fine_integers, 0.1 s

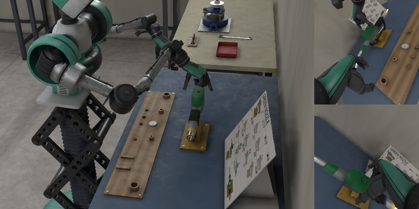R 525 95 1009, 3 0 -100, 100 2 3, 71, tips 15 -12 123, 16 104 124, 6 44 75, -10 40 66, -21 39 60. L 333 317 1002, -1 3 -100, -88 48 2, 52, tips 15 -13 124, 24 -81 125, 6 -81 125, -10 -40 66, -21 -39 60. Base. Camera 731 -1568 1969, -19 83 -53, 98 21 -3
52530,9549,100927,21827,22281,307,7053,1476,-1174,12309,1553,10392,12435,610,4366,7533,-974,4029,6608,-2145,3902,5952,33310,31670,100249,-15985,26963,400,5232,1533,-1336,12403,2364,-8052,12520,613,-8084,12467,-990,-3981,6582,-2127,-3902,5962,0,0,0

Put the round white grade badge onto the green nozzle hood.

52444,9562,101093,21828,22281,307,6446,1476,-374,12409,1453,9992,12535,610,4366,7433,-976,4033,6624,-2124,3902,5954,33301,31670,100244,-15985,26962,401,5254,1527,-1355,12403,2359,-8036,12518,610,-8073,12467,-993,-3988,6580,-2106,-3891,5966,-5,-2,0
